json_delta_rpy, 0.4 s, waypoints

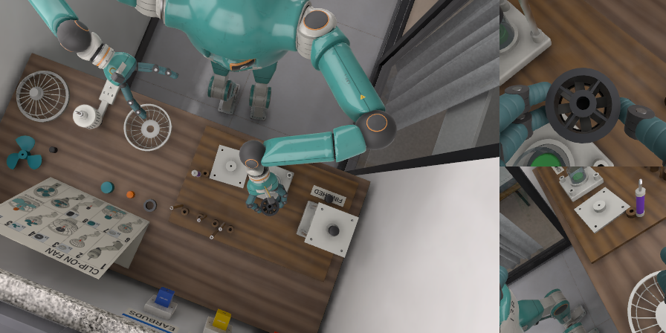R 328 -175 230, 27 74 -62, 80 -53 -29, 126, tips 0 -75 146, 12 74 147, -12 74 147. L 579 209 124, 54 34 -77, 53 -85 0, 50, tips 0 34 145, 12 -33 146, -12 -33 146. Base. Camera 542 138 1086, -7 -1 -100, -20 98 0

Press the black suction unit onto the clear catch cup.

{"right": {"position": {"x": -0.2, "y": 0.1, "z": -0.6}, "rotation": {"roll": -0.1, "pitch": 0.0, "yaw": 0.0}}, "left": {"position": {"x": -70.4, "y": -3.5, "z": -7.3}, "rotation": {"roll": 0.2, "pitch": 0.7, "yaw": -8.7}, "grip": 0.28, "thumb": {"thumb_x": 0.0, "thumb_y": -35.7, "thumb_z": -13.6}, "index": {"index_x": 0.0, "index_y": 29.4, "index_z": -8.9}, "middle": {"middle_x": 0.0, "middle_y": 29.4, "middle_z": -9.0}}}
